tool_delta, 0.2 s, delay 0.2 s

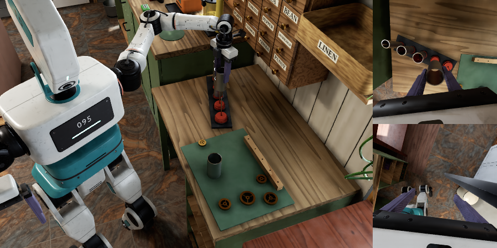R -426 732 354, 0 100 1, -84 0 -54, 128. L 139 922 1171, 0 100 1, 56 1 -83, 50. Base. Camera 1128, -1 72 69, 100 2 0

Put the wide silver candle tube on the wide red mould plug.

R500500500 L500500571500500500491 B500500500
